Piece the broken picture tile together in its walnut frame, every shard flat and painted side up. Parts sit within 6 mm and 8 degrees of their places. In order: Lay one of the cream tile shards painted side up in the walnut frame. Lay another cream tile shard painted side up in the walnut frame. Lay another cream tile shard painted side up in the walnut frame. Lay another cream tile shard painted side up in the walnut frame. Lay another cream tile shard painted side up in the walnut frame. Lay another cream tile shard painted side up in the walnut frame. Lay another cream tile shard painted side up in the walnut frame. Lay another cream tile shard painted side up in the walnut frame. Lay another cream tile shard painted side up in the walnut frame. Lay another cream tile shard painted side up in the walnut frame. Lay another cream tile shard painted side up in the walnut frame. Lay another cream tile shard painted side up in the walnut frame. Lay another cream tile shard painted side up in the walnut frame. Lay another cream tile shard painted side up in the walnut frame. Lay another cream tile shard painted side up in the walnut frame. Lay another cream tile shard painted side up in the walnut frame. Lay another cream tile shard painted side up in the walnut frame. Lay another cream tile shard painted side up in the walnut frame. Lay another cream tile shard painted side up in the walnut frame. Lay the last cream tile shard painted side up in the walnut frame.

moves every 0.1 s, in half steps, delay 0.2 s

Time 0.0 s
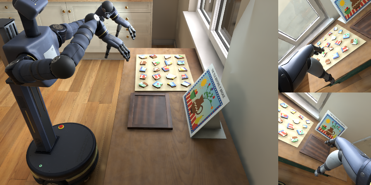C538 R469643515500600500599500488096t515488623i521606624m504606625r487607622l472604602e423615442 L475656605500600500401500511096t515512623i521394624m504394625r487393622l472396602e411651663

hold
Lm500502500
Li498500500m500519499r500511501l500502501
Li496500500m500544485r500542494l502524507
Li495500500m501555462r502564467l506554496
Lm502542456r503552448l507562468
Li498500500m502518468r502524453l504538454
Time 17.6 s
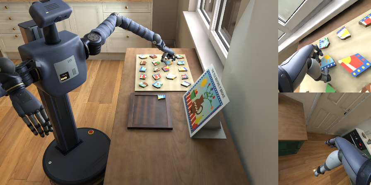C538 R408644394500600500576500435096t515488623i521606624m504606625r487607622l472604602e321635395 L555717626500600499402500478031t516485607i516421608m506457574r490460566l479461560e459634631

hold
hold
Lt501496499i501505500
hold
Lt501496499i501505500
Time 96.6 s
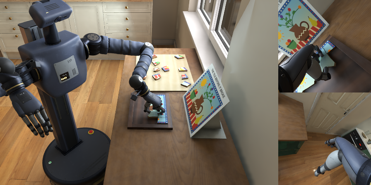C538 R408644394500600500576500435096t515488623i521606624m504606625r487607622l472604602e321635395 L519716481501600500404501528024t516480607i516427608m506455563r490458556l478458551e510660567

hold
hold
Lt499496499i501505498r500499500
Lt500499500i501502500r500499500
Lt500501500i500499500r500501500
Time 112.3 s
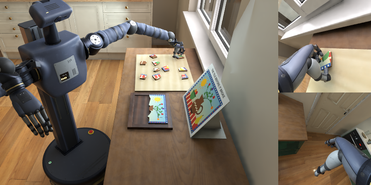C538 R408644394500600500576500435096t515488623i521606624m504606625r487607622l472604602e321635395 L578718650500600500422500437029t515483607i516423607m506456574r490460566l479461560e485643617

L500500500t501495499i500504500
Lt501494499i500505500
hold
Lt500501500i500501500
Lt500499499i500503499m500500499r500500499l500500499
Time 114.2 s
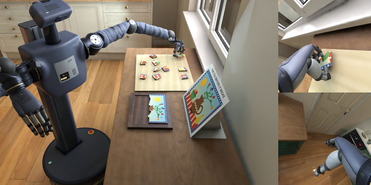C538 R408644394500600500576500435096t515488623i521606624m504606625r487607622l472604602e321635395 L578714650500600500422500437024t516480607i516426607m507456565r490459558l479460552e483642618

L484466427500530500500e462472525
L477474408500540500500
L471482391500548500500
L464490380497554500500
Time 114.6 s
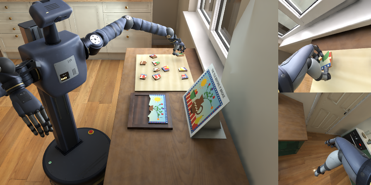C538 R408644394500600500576500435096t515488623i521606624m504606625r487607622l472604602e321635395 L576707639500600500414500450025t516481607i516426607m507455563r490458556l478459551e477636622

L460496374497556500500
L455500372499556501500
L451502374499558501500
L447500376499558501500
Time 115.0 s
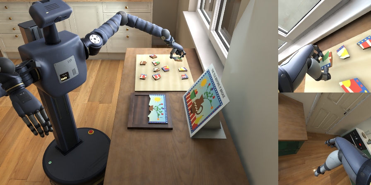C538 R408644394500600500576500435096t515488623i521606624m504606625r487607622l472604602e321635395 L568704614501600500401501486025t516480607i516426607m507455563r490458556l478459551e469630626

L444500376499558501500
L440500378497558500500e497508503
L437500381497558500500e500514503
L433500382499558501500
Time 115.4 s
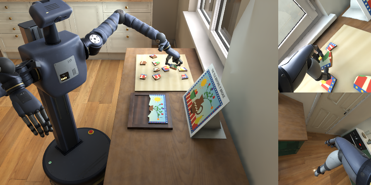C538 R408644394500600500576500435096t515488623i521606624m504606625r487607622l472604602e321635395 L557704587500600501404500528025t516481607i516426607m507455563r490458556l478459551e467628627

L428502385499558501500
L427502387499558501500
L424500390499558501500
L420504392499558501500
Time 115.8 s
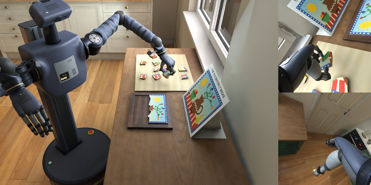C538 R408644394500600500576500435096t515488623i521606624m504606625r487607622l472604602e321635395 L543704562501600501424500565025t516480607i516426607m507455563r490458556l478459551e467631627

L417508395499556501500
L419512402499552501500
L424516414499548501500
L433520430499542501500
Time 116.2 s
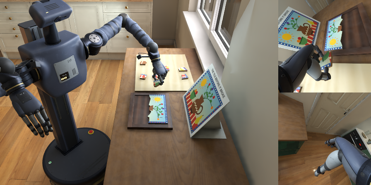C538 R408644394500600500576500435096t515488623i521606624m504606625r487607622l472604602e321635395 L526705539501600500458500591025t516480607i516426607m507455563r490458556l478459551e474635624

L446522444499534501500
L461522460500522500500
L474520475500514500500
L487512488
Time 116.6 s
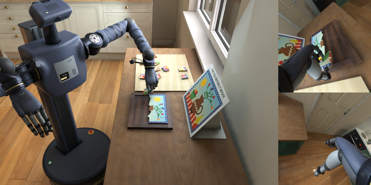C538 R408644394500600500576500435096t515488623i521606624m504606625r487607622l472604602e321635395 L511709523500600500489500599025t516480607i516426607m507455563r490458556l478459551e483641618

L496504496499502501500
hold
hold
hold
